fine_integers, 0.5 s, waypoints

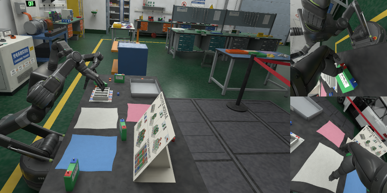R 447 -232 1005, 0 0 -100, 100 0 0, 96, tips 15 -12 123, 21 106 124, 4 106 125, -13 107 122, -28 104 102. L 340 314 865, 30 -40 -87, 80 60 0, 11, tips 15 -29 124, 15 -66 125, 6 -43 74, -10 -40 66, -21 -39 59. Base. Camera 674 -1367 1513, 9 90 -44, 100 -6 8
44682,-23226,100541,-22201,-22198,33,9600,1492,-1201,12307,2112,10563,12425,393,10631,12533,-1256,10666,12164,-2815,10434,10224,34006,31443,86491,11942,23705,-3200,1111,1497,-2865,12421,1534,-6625,12505,636,-4328,7371,-981,-3990,6580,-2142,-3908,5910,0,0,0

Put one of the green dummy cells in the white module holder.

44669,-23224,100547,-22203,-22203,18,9600,1492,-1200,12307,2112,10562,12425,393,10631,12533,-1256,10666,12164,-2815,10434,10224,34456,30879,84957,11945,23710,-3197,1132,1501,-2938,12432,1520,-6488,12531,636,-4328,7466,-982,-4045,6629,-2074,-3912,5953,0,0,0
